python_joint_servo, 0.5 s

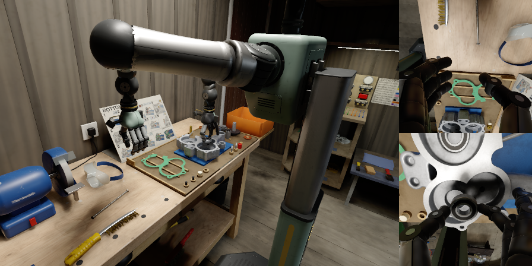R joints 93 21 -116 113 -67 -7 -96, 416 -80 127, 0 -1 -100, 11 -99 1, 41, tips 0 -33 145, 23 78 145, 0 26 147, -23 78 145. L joints 113 66 -121 115 -77 4 -43, 451 371 232, -1 0 -100, 100 -1 -1, 42, tips 0 31 144, 23 -30 146, 0 -29 146, -23 -29 146. Torso joints 918. Base. Camera -198 833 632, 54 -74 -40, -80 -60 4
right.servo_j([1.621, 0.365, -2.024, 1.977, -1.162, -0.128, -1.674])
right.gripper.move(0.041)
right.move_thumb(0.000, -0.033, 0.145)
right.move_index(0.023, 0.078, 0.145)
right.move_middle(0.000, 0.026, 0.147)
right.move_ring(-0.023, 0.078, 0.145)
left.servo_j([1.966, 1.147, -2.105, 2.000, -1.352, 0.077, -0.758])
left.gripper.move(0.042)
left.move_thumb(0.000, 0.031, 0.144)
left.move_index(0.023, -0.030, 0.146)
left.move_middle(0.000, -0.029, 0.146)
left.move_ring(-0.023, -0.029, 0.146)
torso.move(0.918)
base.move(0.000, 0.000, 0.000)

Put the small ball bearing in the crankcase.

right.servo_j([1.601, 0.292, -2.059, 1.949, -1.118, -0.148, -1.958])
right.gripper.move(0.027)
right.move_thumb(0.000, -0.024, 0.143)
right.move_middle(0.000, 0.013, 0.143)
left.servo_j([1.965, 1.147, -2.106, 2.000, -1.350, 0.076, -0.758])
left.move_index(0.023, -0.029, 0.146)
torso.move(0.919)
